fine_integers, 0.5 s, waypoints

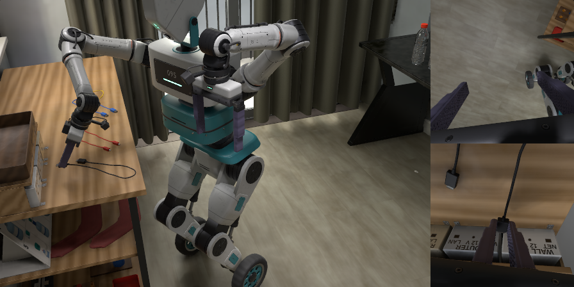R 530 -188 79, 38 -31 -87, 63 78 0, 20. L 368 452 361, 0 0 -100, 0 -100 0, 128. Base. Camera 1106 1209 991, -59 -62 -52, -71 71 -4
53023,-18839,7940,8778,24963,-2354,1989,36829,45153,36066,-31408,5,-14,12800,0,0,0

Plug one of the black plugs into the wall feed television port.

56586,-19550,5379,6716,25469,-1775,5,36832,45144,36072,-31409,5,-13,12800,2,-1,0
